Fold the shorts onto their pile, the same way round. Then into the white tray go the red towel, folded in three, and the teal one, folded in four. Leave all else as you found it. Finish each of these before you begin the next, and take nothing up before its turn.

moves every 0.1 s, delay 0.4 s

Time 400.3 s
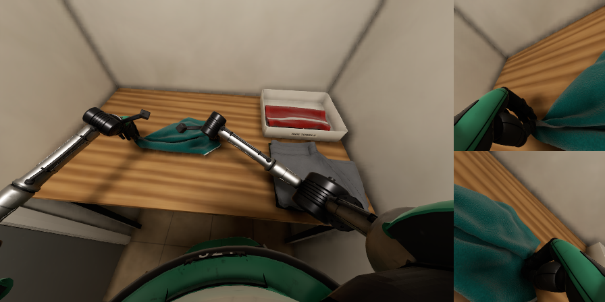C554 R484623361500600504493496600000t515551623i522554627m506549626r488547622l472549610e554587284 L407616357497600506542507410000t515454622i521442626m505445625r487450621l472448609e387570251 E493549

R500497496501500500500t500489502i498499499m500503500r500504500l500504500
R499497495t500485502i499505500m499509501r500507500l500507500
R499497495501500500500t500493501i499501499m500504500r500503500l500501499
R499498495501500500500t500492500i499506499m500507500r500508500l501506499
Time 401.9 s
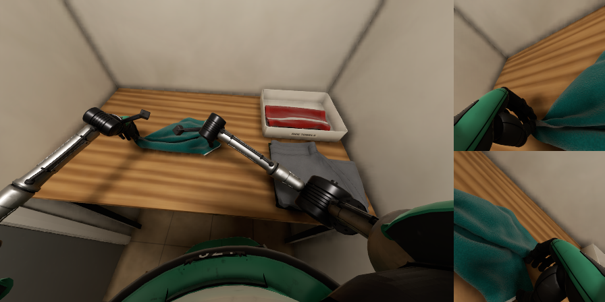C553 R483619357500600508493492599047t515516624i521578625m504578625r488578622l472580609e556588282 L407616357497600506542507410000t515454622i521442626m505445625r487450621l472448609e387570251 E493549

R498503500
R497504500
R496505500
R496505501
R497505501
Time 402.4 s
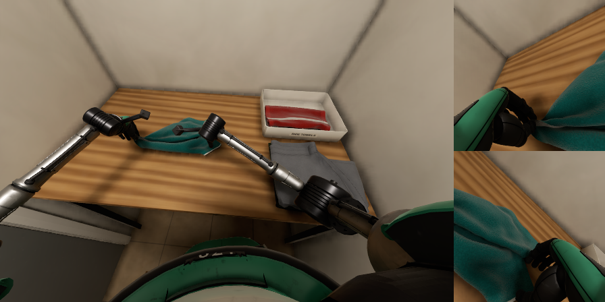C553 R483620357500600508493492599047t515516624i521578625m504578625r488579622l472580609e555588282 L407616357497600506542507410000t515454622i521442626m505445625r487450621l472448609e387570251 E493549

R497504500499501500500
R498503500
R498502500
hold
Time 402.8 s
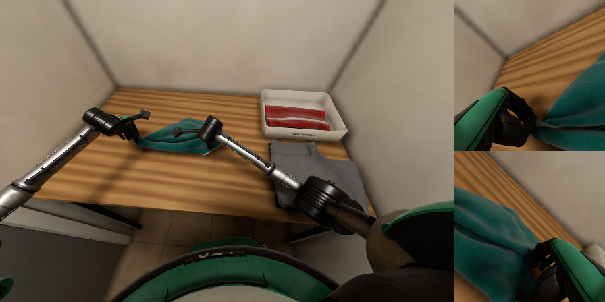C553 R481622357500600508493492599047t515516624i521578625m504578625r488579622l472580609e554588282 L407616357497600506542507410000t515454622i521442626m505445625r487450621l472448609e387570251 E493549

hold
hold
R500501500
R500502500
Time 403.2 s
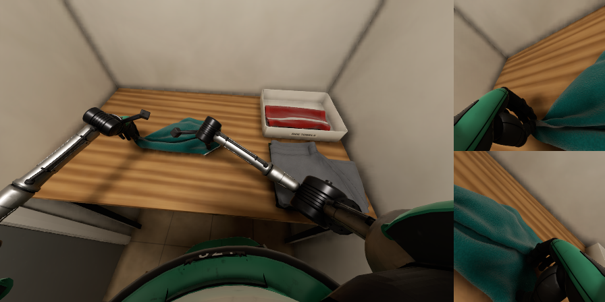C553 R480623357500600507493493600047t515516624i521578625m504578625r488579622l472580609e553588282 L407616357497600506542507410000t515454622i521442626m505445625r487450621l472448609e387570251 E493549

R500504500
R500504500
R500504500
R500504500
R500505500
R501505500
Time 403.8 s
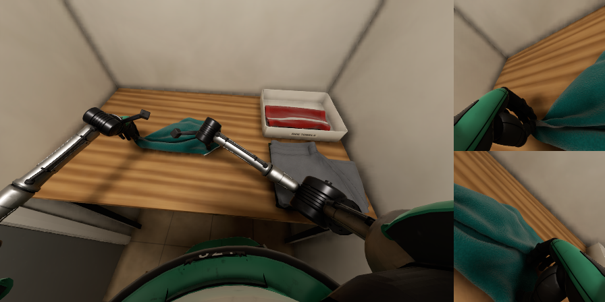C553 R480624358500600507493493600047t515516624i521578625m504578625r488579622l472580609e553589282 L407616357497600506542507410000t515454622i521442626m505445625r487450621l472448609e387570251 E493549

R501505500500500500500t501500501
Rt502500501
hold
hold
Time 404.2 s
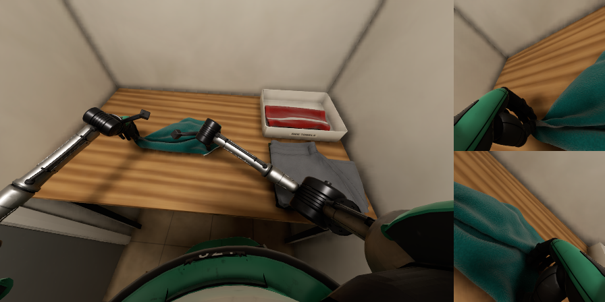C553 R480625358500600507493493600047t514515624i521578625m504578625r488579622l472580609e552589282 L407616357497600506542507410000t515454622i521442626m505445625r487450621l472448609e387570252 E493549

hold
R501505500
Rt503499500
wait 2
Rt501502500i500499500r500495500l500496500
Rt501510499i500496500m500498500r500494500l500495500
Rt502518497i500492499m500496499
Rt502521496i500490499m500494499l500497500
R501504501t502520495i500489498m500493499r500497500l500496500
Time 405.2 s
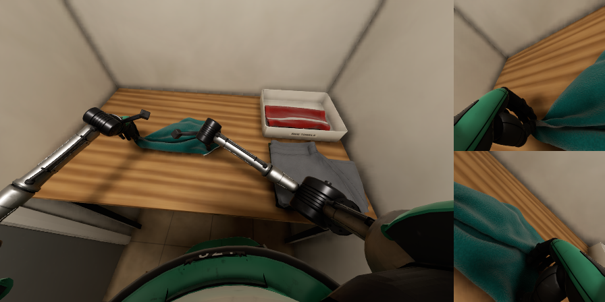C553 R480625358499600507493493600048t514515624i521578625m504578625r488579622l472580609e552589282 L407616357497600506542507410000t515454622i521442626m505445625r487450621l472448609e387570252 E493549

Rt501508499i500494499m500494500r500495500l500495500
R501503500t500499501i500498500r500494500l500494500
Rt499494503m500497501r500494500l500495500
R501504499t499493503i500501501l500496500
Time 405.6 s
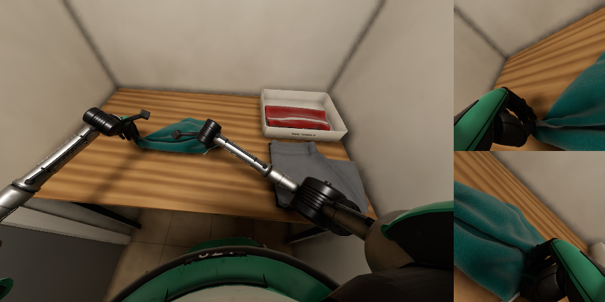C553 R480626358499600507493493600023t516533621i521568624m504573624r488573622l472575609e552589282 L407616357497600506542507410000t515454622i521442626m505445625r487450621l472448609e387570251 E493549

R501505499t499493502r500497500l500497500
Rt499493502i500501501r500497500l500497500
hold
Rt499493502i500502500r500499500l501500500
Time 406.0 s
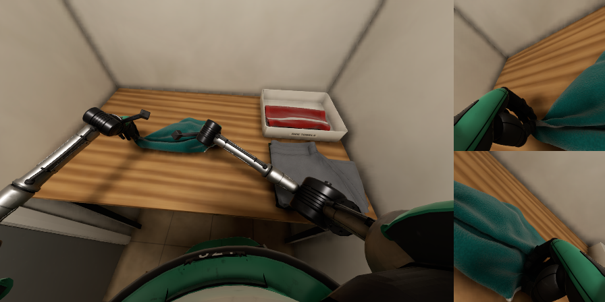C553 R480626358499600508493492599015t516537621i521564624m504569625r488566622l472568609e552589282 L407616357497600506542507410000t515454622i521442626m505445625r487450621l472448609e387570252 E493549

R501506499t499490502i500504500m500501500r500504500l500504500
Rt499487503i500506501m500503501r500509500l500509500
Rt499486503i500506501m500504501r500509500l500509500
R501505499t499485503i500505501m500505501r500506500
Rt499484502i500504500
Rt499483502i500503500m500503500
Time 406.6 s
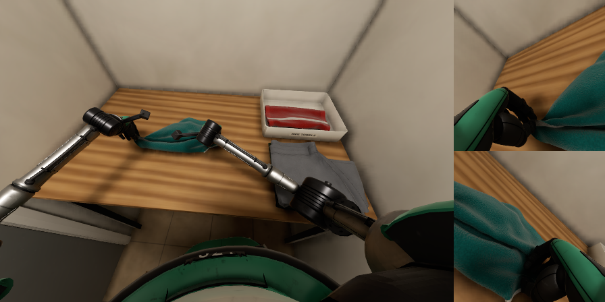C553 R480626358499600508493492599017t516535622i521566624m504568625r488563622l473566609e552589282 L407616357497600506542507410000t515454622i521442626m505445625r487450621l472448609e387570252 E493549

R501506498t499484502i500501500
Rt500496502i500499500m500499500r500495500l500495500
R501506498t501507499i500495499m500497499
Rt502516496i500490498m500494498
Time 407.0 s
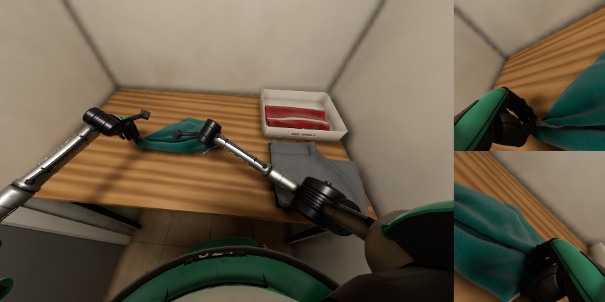C553 R480625359499600508493492599028t515529623i521572625m504572625r488573622l473575609e552589282 L407616357497600506542507410000t515454622i521442626m505445625r487450621l472448609e387570252 E493549

Rt502520494i500489497m500494498
R501504501t502521493i499489497m500493499r500499500l500499500
Rt501512497r500497500l500497500
R501503499t500502500i500497500r500496500l500496500
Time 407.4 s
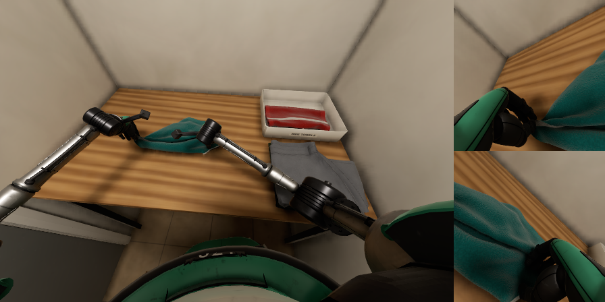C553 R480625358499600507493493600031t515526623i521572625m504572625r488569622l473571609e552589282 L407616357497600506542507410000t515454622i521442626m505445625r487450621l472448609e387570252 E493549

R501504499t500497502i500498501m500498501r500496500l500496500
Rt500493503i500499501m500499501r500497500l500497500
R500505499t499492504i500501501m500500501r500497500l500497500
Rt499492503m500500501
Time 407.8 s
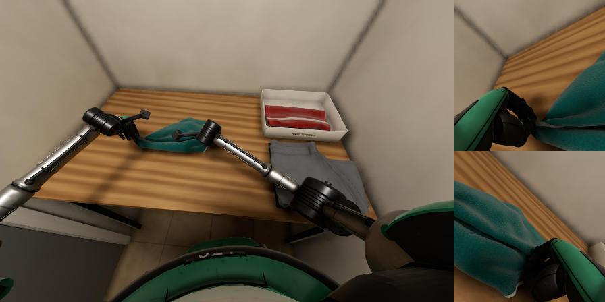C554 R480626358500600507493493599002t516546618i520562623m504565623r488567622l473569609e552589281 L407616357497600506542507410000t515454622i521442626m505445625r487450621l472448609e387570251 E493549

Rt499493503r500498500l500498500
Rt499492503i500502501m500501501r500499500l500499500
Rt499490503i500503501m500502501r500502500l500502500
Rt499487503i500504501m500503501r500505500l500505500
Rt499486503r500506500l500506500
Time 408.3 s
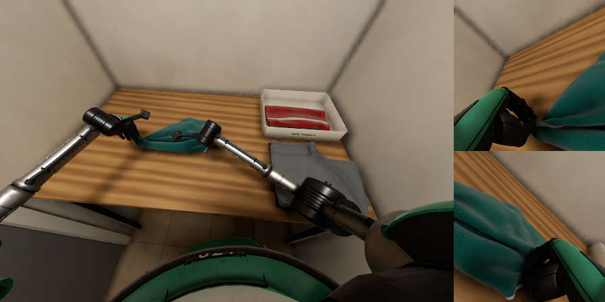C553 R480626358499600508493492599006t516542621i521561624m504563624r488561622l472563609e552589282 L407616357497600506542507410000t515454622i521442626m505445625r487450621l472448609e387570252 E493549

R501506499t499486503i501504501m500503501
R501505499t499485503i501504501
Rt500494502i500501500m500501501r500496500l500496500
Rt500500501i500497499m500499500r500494500l500494500
Rt501507499i500494499m500498500
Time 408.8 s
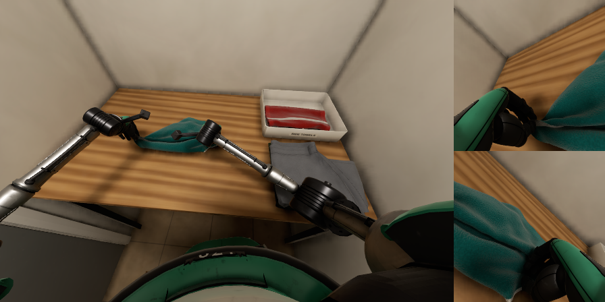C553 R480626358499600508493492599012t515537622i521564625m504565624r487566622l472568609e552589282 L407616357497600506542507410000t515454622i521442626m505445625r487450621l472448609e387570252 E493549

Rt501511497i500493498m500496499
Rt502517493i499490497m500494498
Rt502515494i499491497m500494498r500499500l500499500
Rt503517492i499489496m500494498r500499500
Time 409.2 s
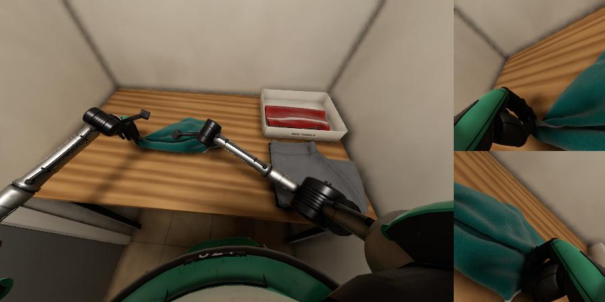C553 R480626358499600508493492599015t515535623i521564625m504566625r487562622l472564609e552589282 L407616357497600506542507410000t515454622i521442626m505445625r487450621l472448609e387570252 E493549

Ri500488496r500499500l500499500
Rt504523488i500484494m500492498r500498500l500498500
R501505500
Ri499484494r500498500l500498500
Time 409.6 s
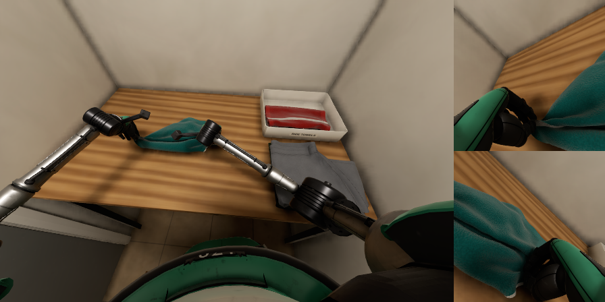C553 R480626358499600508493492599000t516546620i520559624m504561623r488560622l472562609e552589282 L407616357497600506542507410000t515454622i521442626m505445625r487450621l472448609e387570252 E493549

R501505499t503511494i498487495r500497500l500497500
Rt503511494m501496499
Rr500498500l500498500
Rt503510495i499487496
R500500501500500500500t500484507i500500502m500500503r500502500l500501500
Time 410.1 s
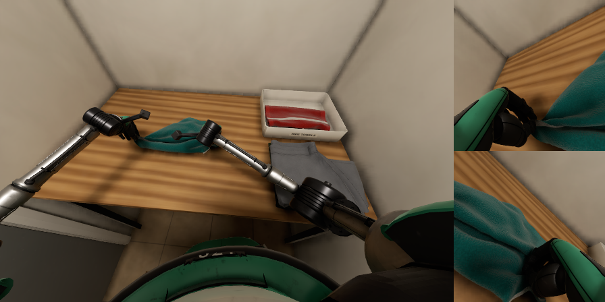C553 R480626358499600508493492599000t515554617i522556623m504556622r488558621l472560609e552589282 L407616357497600506542507410000t515454622i521442626m505445625r487450621l472448609e387570252 E493549

Rt500484507r500502500
Rt501498503i499498499m500501501r500499500l500499500
Rt503517493i499491496m500498498r500497500l500497500
Rt504527487i499487494m500495497r500497500
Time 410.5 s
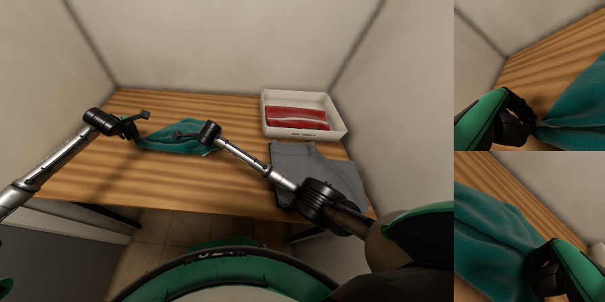C553 R480626358499600508493492599000t515553618i521556624m504556623r488555621l472557609e552589282 L407616357497600506542507410000t515454622i521442626m505445625r487450621l472448609e387570252 E493549

Rt503518491i500490496m500496498r500498500
Rt503509497i500494498m500499500
Rt503510495i499492497m500498499
R500500499t505522487i498485493m501494497l500499500
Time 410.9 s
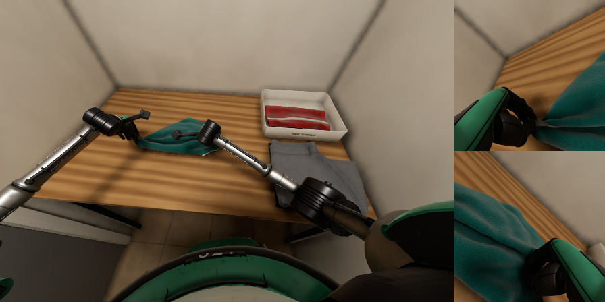C553 R480626358499600508493492599000t514548621i521555624m504554623r488554622l472556609e552589282 L407616357497600506542507410000t515454622i521442626m505445625r487450621l472448609e387570252 E493549

R500498499499500500500t506529481i499481491m501492496r500499500
R501495500
R501492500499500500500t506524486i502482492m500493497
R501490499499499500500t502491505i505499501m500500502r500498500l500497500
R500489498499497500500t502485505i503500501m500504502r500507500l500502500
R501489497499493500500t501485503i501501500r500507500l500506500
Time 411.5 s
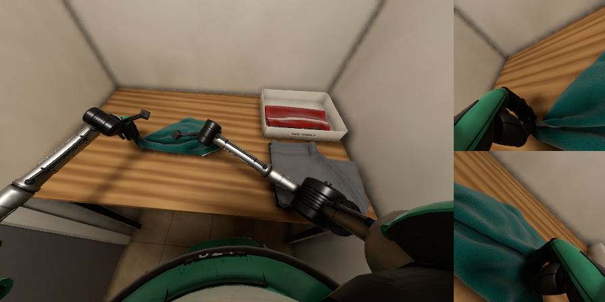C553 R480625358499600508493492599000t513551620i518557625m504555623r488553622l472555609e552589281 L407616357497600506542507410000t515454622i521442626m505445625r487450621l472448609e387570251 E493549

R501490496499489500500t501491501i501499500m500501500r500505500l500506500
R501490494500486500500t500492500i501505500m500505500r500506500l500507500
R502491494500484500500t500497500i500502500m500502500r500502500l500504500
R502493494499484500500t500493500i500507500m500507500r500507500l500508500
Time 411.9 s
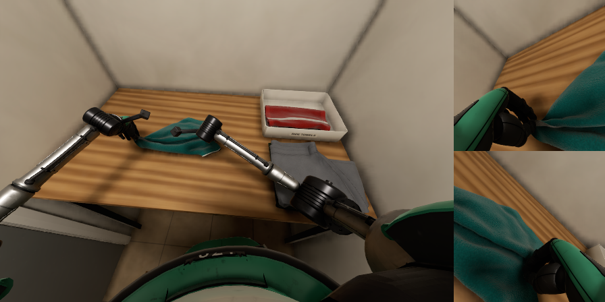C553 R480622358499600506491494599000t514545623i520558626m504556625r488553622l472553609e553588282 L407616357497600506542507410000t515454622i521442626m505445625r487450621l472448609e387570251 E493549

R501494496499485500500t500498500i500502500m500502500r500502500l500503500
R501495497499486499500t500493500i500506500m500506500r500507500l501507500
R501496497499487500500t500498500i500502500m500502500r500502500l501502500
R501496498499488500500t500493500i500507500m500507500r500506500l500506500
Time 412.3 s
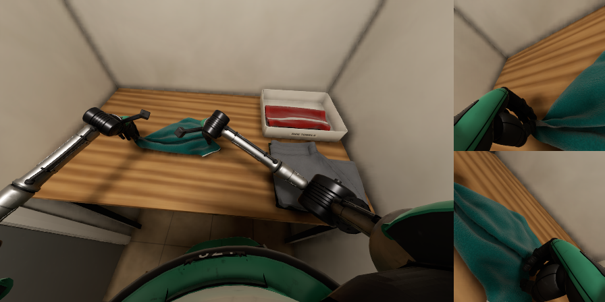C553 R481618355498600506472494596012t515534624i521560626m504560625r488561621l472562609e558588283 L407616357497600506542507410000t515454622i521442626m505445625r487450621l472448609e387570251 E493549

R502496498499488500500t500498500i500502500m500502500r500501500l500501500
R502497499500489500500t500493500i500506500m500506500r500506500l500506500
R501498499500491500500t500498500i500502500m500502500r500502500l500502500
R501499499499494500500t500493500i500507500m500506500r500507500l500507500
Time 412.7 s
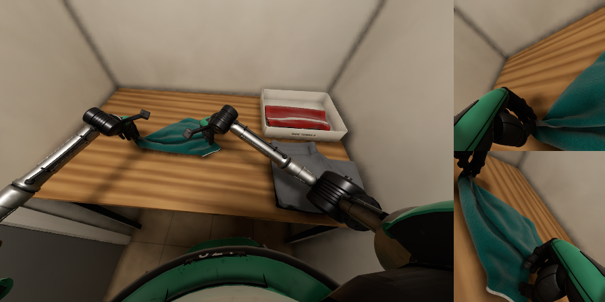C554 R481616354498600504452496588023t515528624i521566626m504566625r487567622l473569609e563586284 L407616357497600506542507410000t515454622i521442626m505445625r487450621l472448609e387570251 E493549

R501500500499496500500t501489500i500510500m500510500r500511500l500511500
R500500500500498500500t501489500i500510500m500510500
Rt500493500r500506500l500506499
hold
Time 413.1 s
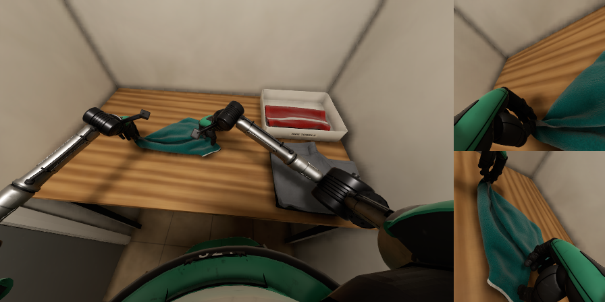C553 R482614353498600503439496579033t514523624i521571626m504571626r487571622l473573610e566584286 L407616357497600506542507410000t515454622i521442626m505445625r487450621l472448609e387570251 E493549

hold
hold
R499501501
R499502502500501500500t500501500i500499500m500499500r500499500l500499500
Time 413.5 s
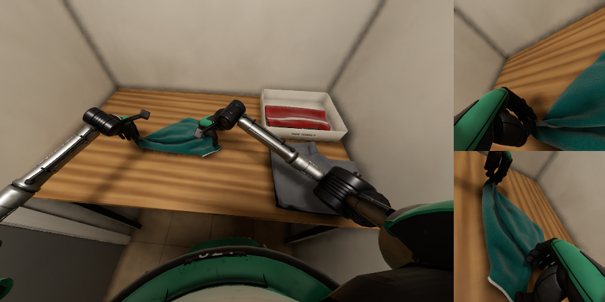C553 R482614353498600502436497577055t515512624i521582626m504582626r487582622l473584609e566584286 L407616357497600506542507410000t515454622i521442626m505445625r487450621l472448609e387570251 E493549

R498504503501502500500
R497506504t500502500i500498500m500498500l500498500
R497507504501502500500t500506500r500499500
R497508505t500501500
R497509504
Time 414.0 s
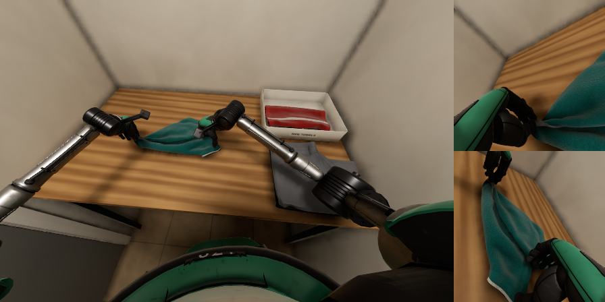C553 R481615354498600502436497577055t515512624i521582626m504582626r487582622l472584609e566584286 L407616357497600506542507410000t515454622i521442626m505445625r487450621l472448609e387570251 E493549

R498509503
R499509502
R499508502
R499506501
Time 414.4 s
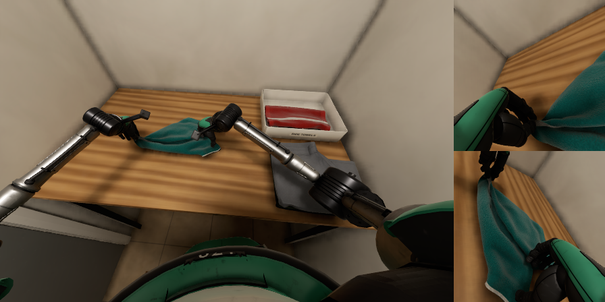C553 R480618356498600504438496579051t515515624i521580626m504580626r487581622l472583609e564584286 L407616357497600506542507410000t515454622i521442626m505445625r487450621l472448609e387570251 E493549

R500504500
R500502500
hold
hold
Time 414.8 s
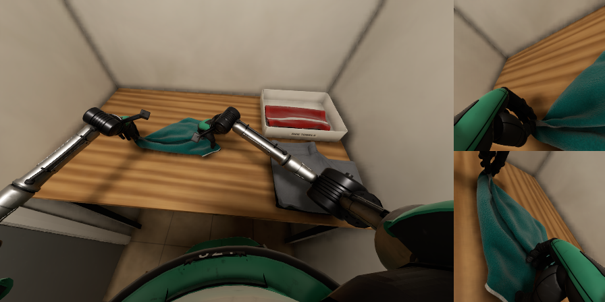C553 R479622357498600504438496578052t515514624i521580626m504580626r487581622l472583609e563585286 L407616357497600506542507410000t515454622i521442626m505445625r487450621l472448609e387570251 E493549

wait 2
R500501500
R500503500
R500504500
R500504500
R500504500
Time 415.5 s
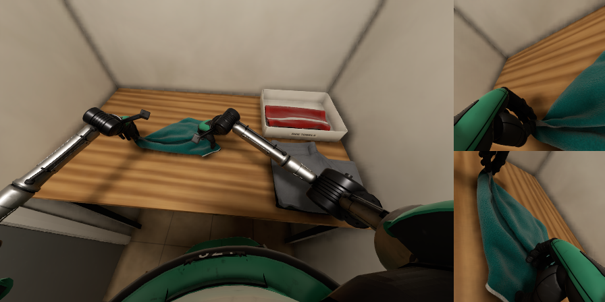C553 R479623357498600504438496578052t515514624i521580626m504580626r487581622l472583609e563585285 L407616357497600506542507410000t515454622i521442626m505445625r487450621l472448609e387570251 E493549

R500503500
R500503500
R500504500
hold
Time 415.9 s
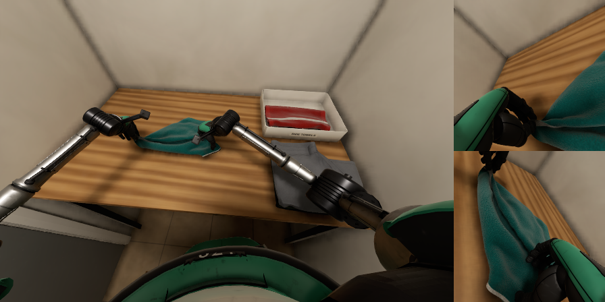C553 R479625357498600504438496578052t515514624i521580626m504580626r487581622l472583609e562585285 L407616357497600506542507410000t515454622i521442626m505445625r487450621l472448609e387570251 E493549

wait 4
R500504500
Rt501500500
hold
hold
Rt501503500i500498499m500499499r500495500l500495500
R501504499t501510499i500494499m500497499r500493500l500493500
Rt501517498i500492499m500495499
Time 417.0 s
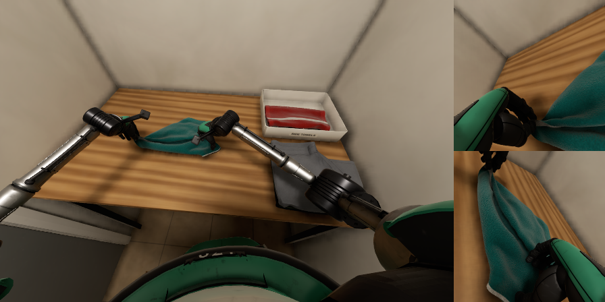C553 R479625357498600504438496578052t515513624i521580626m504580626r487581622l472583609e562585285 L407616357497600506542507410000t515454622i521442626m505445625r487450621l472448609e387570252 E493549

R500504500t501517498i500493500
Rt502518497i500491499m500494499r500496500l500497500
Rt501508499i500494499m500494500r500495500l500495500
R500503500t500502500r500494500l500494500
R501503500t499497502m500496501r500494500l500494500
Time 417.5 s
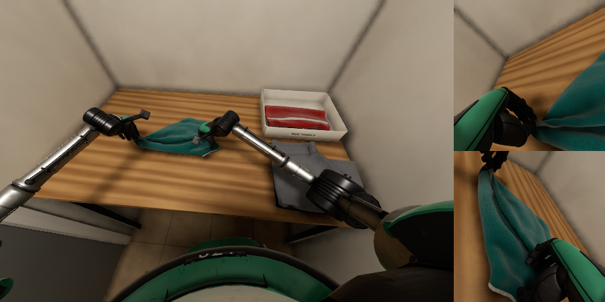C553 R479625357498600503438496578037t515523623i521573625m504576624r487575622l472576609e562585285 L407616357497600506542507410000t515454622i521442626m505445625r487450621l472448609e387570252 E493549

R501504499t499495502i500500501
Rt499494502r500497500l500497500
Rm500498500r500497500l500497500
hold
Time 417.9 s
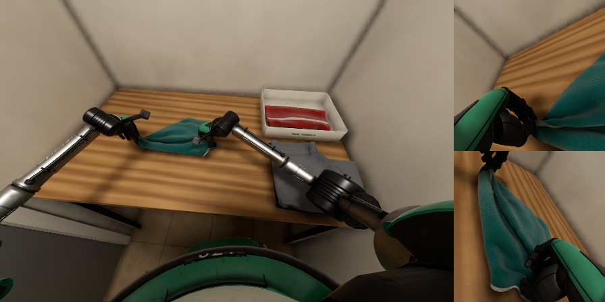C553 R479626357498600504438496578021t516533622i521567624m504571624r487569622l472570609e562585285 L407616357497600506542507410000t515454622i521442626m505445625r487450621l472448609e387570251 E493549

Rr500499500l500499500
Rt499492502i500502501m500501500r500504500l500504500
Rt499490502i500504501m500503500r500508500l500508500
Rt499489502i500505500m500503500r500509500l500509500
Rt499488502i500505500
Rt500488502m500502501r500502500l500502500
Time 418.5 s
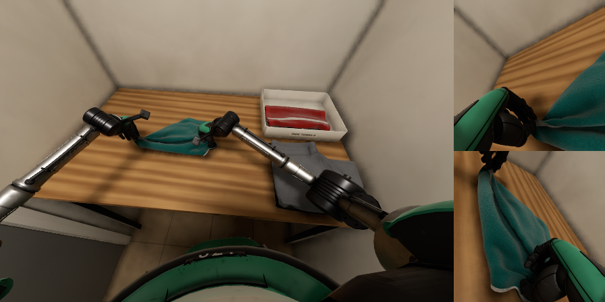C553 R479626357497600504438495578021t516532622i521567625m504569625r487563622l472565609e562586285 L407616357497600506542507410000t515454622i521442626m505445625r487450621l472448609e387570252 E493549

Rt500488501i500502500
Rt500488501m500501500
Rt500498501i500499500m500499500r500495500l500495500
R501504499t501507499i500496499m500497499r500494500l500494500
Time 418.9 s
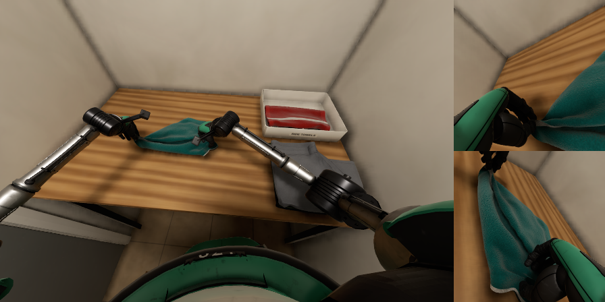C553 R479625357498600504438495578028t515528623i521572625m504572625r487572622l472575609e562585285 L407616357497600506542507410000t515454622i521442626m505445625r487450621l472448609e387570252 E493549

Rt501515498i500492499m500495499
R501505500t502522494i500489498m500494498
Rt502523492i500488497m500493498
Rt501513496i500492498m500494499r500497500l500497500
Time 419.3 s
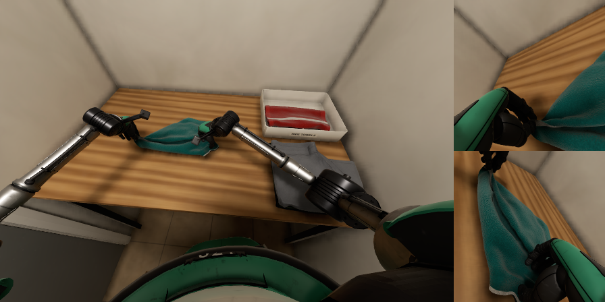C553 R479625357498600504438496578034t515524623i521573625m504573625r487571622l472574609e562585285 L407616357497600506542507410000t515454622i521442626m505445625r487450621l472448609e387570252 E493549

Rt501506499
Rt500504499r500497500l500496500
R501504500t500500501i500496500r500497500l500497500
Rt500497501i500498500m500498500
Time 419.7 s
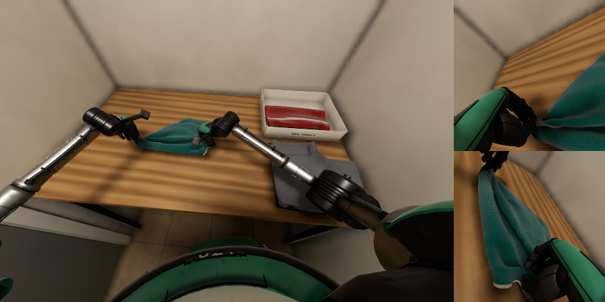C553 R479626357498600504438496578008t516542620i521564624m504567624r487566622l472569609e562586285 L407616357497600506542507410000t515454622i521442626m505445625r487450621l472448609e387570251 E493549

Rt500495502i500499501r500498500l500498500
R501505499t500495502i500500501m500499501r500498500
hold
Rm500499500r500498500l500499500
R501505499t500501500i500498499m500497499
Rt500505499i500496499l500499500
Rt501512496i499492498m500495499
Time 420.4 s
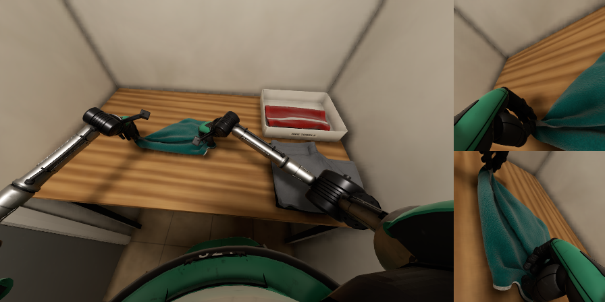C553 R479626358497600504438495578010t516539622i521562625m504565625r487561622l472563609e562586285 L407616357497600506542507410000t515454622i521442626m505445625r487450621l472448609e387570252 E493549

Rt502521490i499487495m501492497
R502504499t504528485i499482493m501490496r500498500l501499500
Rt504528485i499482493m500490496
Rt504528484i499481492m500490496l500499500
R501505500t505528483i500480492m500489496r500498500l500498500
Rt505529483
Rm501489496
Ri498479492m501488496r500498499l500499500
R501504499
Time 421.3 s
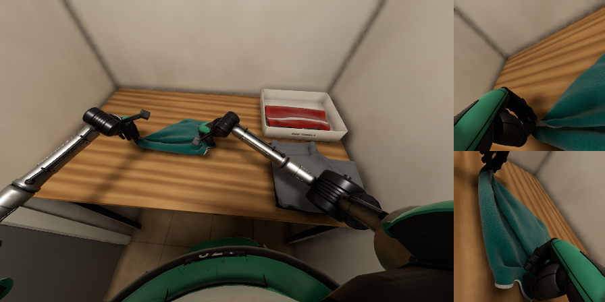C553 R479626357497600504438495578003t515543621i520562625m504562624r487559622l473561609e562586285 L407616357497600506542507410000t515454622i521442626m505445625r487450621l472448609e387570252 E493549

Rt504530483r500497500l500499500
Rm500488495l500499500
Rt504531482i496479491l500499500
Rm500487495r500497499l500499500
R501505499
Rt504531482l500499500
Ri497478491
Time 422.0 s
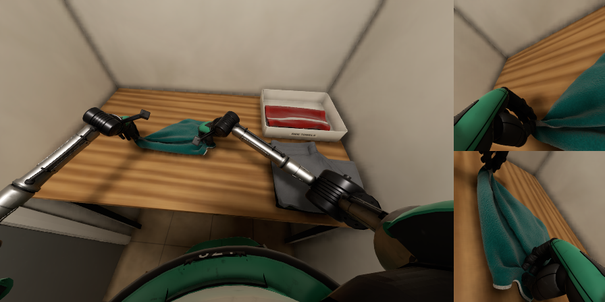C553 R479626358497600505438495578002t517543622i524560625m504561625r487557622l473558609e562586285 L407616357497600506542507410000t515454622i521442626m505445625r487450621l472448609e387570252 E493549

hold
Rt505532482
hold
Rt506532481i501477490
R502503499499501500500m501487494r501498500l500499500 L500499501
R502498499 L500496501
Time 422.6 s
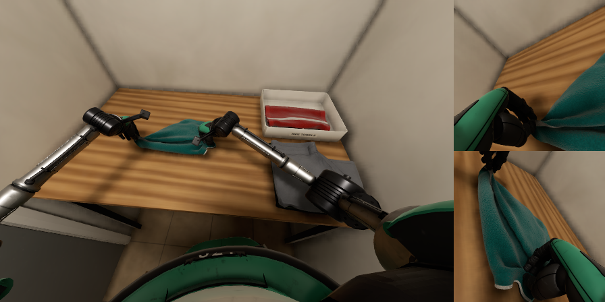C553 R479626357497600504438495578002t515544622i519561625m504560625r487556622l472556609e562586285 L407616357497600506542507410000t515454622i521442626m505445625r487450621l472448609e387570252 E493549

R503491498500502500500 L500492501
R503483498501503500500 L500489500501501500500
R503476498501504501500r500498499 L501486501
R503471498501504502500 L501483502501502501500
R505470498501504501500 L502480503501502501500
R506471498502504501500 L502479504502502501500
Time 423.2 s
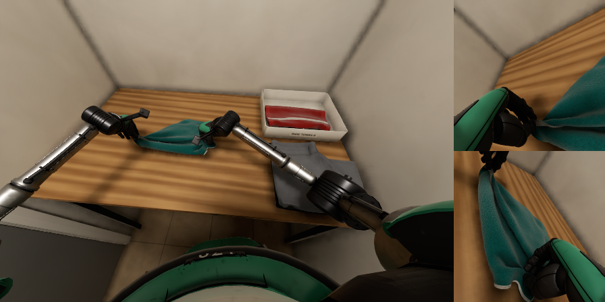C554 R479624357497600504439495579002t515544622i519561625m504560625r488556622l472556609e563586284 L407614357497600506542507410000t515454622i521442626m505445625r487450621l472448609e387570251 E493549

R506471499502505502500 L503479505502502501500
R507471500502505502500 L504478506502502501500
R508472500503505501500 L506476509503502501500
R510473501503505501500 L508476511504503501500
